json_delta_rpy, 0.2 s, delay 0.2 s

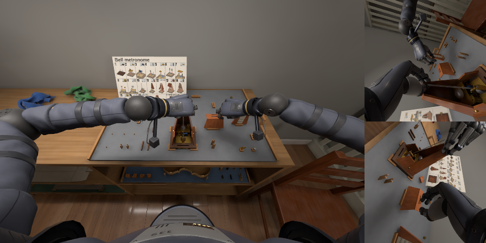R 530 -205 966, 48 -14 -86, 27 96 0, 12, tips 15 33 124, 24 60 125, 6 61 125, -10 40 66, -21 40 59. L 490 -21 1034, 63 -20 -75, 0 97 -25, 0, tips 12 -40 124, 23 -55 125, 4 -56 126, -10 -43 56, -22 -42 51. Base. Head 0 50. Camera 127 0 1410, 64 0 -77, 0 -100 0

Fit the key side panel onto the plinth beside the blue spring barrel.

{"right": {"grip": 0.13}, "left": {"grip": 0.10, "thumb": {"thumb_x": 0.5, "thumb_y": 4.1, "thumb_z": 0.0}, "index": {"index_x": -0.1, "index_y": -4.2, "index_z": 0.1}, "middle": {"middle_x": 0.5, "middle_y": -3.8, "middle_z": 0.0}, "ring": {"ring_x": 0.1, "ring_y": 1.1, "ring_z": 2.2}, "little": {"little_x": -0.2, "little_y": 0.5, "little_z": 2.0}}}
